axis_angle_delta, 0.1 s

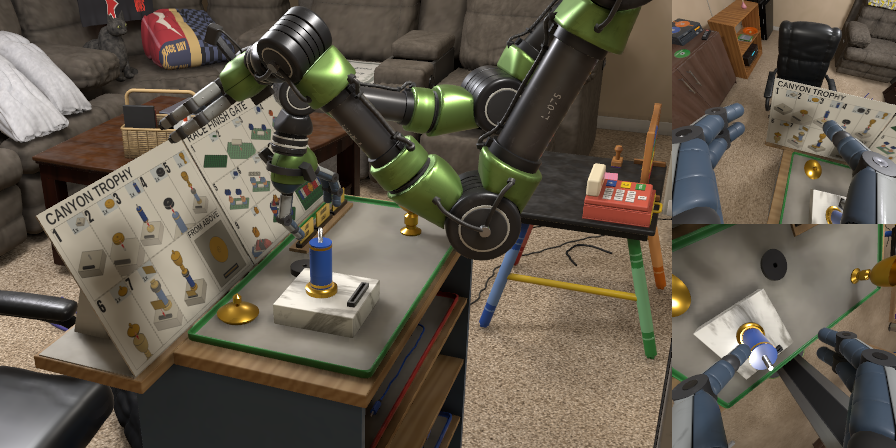R 558 68 984, -16 -41 -90, -34 -83 44, 74, tips 0 -46 145, 12 45 146, -12 44 147. L 648 320 1228, 81 14 -57, 17 -98 0, 87, tips 0 53 146, 12 -51 147, -12 -52 147. Base. Camera -16 1388 1614, 34 -84 -41, -93 -37 -1

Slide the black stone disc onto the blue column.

right position: 3.4 -5.1 -2.3; rotation: 0.90 -0.34 -0.26 9.8; gripper: 7.4; thumb: 0.0 0.0 0.0; index: 0.0 0.1 0.0; middle: 0.0 0.0 0.0
left position: 0.0 -0.1 0.0; rotation: 0.94 0.20 0.27 0.1; gripper: 8.7; thumb: 0.0 0.0 0.0; index: 0.0 0.0 0.0; middle: 0.0 0.0 0.0
base: 0.0 0.0 0.0
